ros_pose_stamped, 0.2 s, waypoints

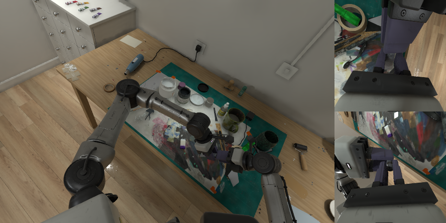R 529 123 916, -32 61 -72, 58 -48 -66, 16. L 511 152 891, 29 -57 -77, -89 -46 0, 23. Base. Camera 129 35 1582, 36 46 -81, 88 -46 13
right_pose: {position: {x: 0.5291, y: 0.1230, z: 0.9161}, orientation: {x: -0.860, y: -0.350, z: 0.034, w: 0.370}}
right_gripper: {position: 0.0155}
left_pose: {position: {x: 0.5114, y: 0.1524, z: 0.8906}, orientation: {x: 0.805, y: -0.487, z: 0.290, w: 0.178}}
left_gripper: {position: 0.0233}
base: {forward: 0.0000, left: 0.0000, turn_left: 0.000}

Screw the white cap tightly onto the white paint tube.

right_pose: {position: {x: 0.5294, y: 0.1232, z: 0.9159}, orientation: {x: -0.916, y: -0.151, z: 0.115, w: 0.354}}
right_gripper: {position: 0.0134}
left_pose: {position: {x: 0.5117, y: 0.1518, z: 0.8915}, orientation: {x: 0.804, y: -0.487, z: 0.291, w: 0.178}}
left_gripper: {position: 0.0214}
base: {forward: 0.0000, left: 0.0002, turn_left: 0.000}
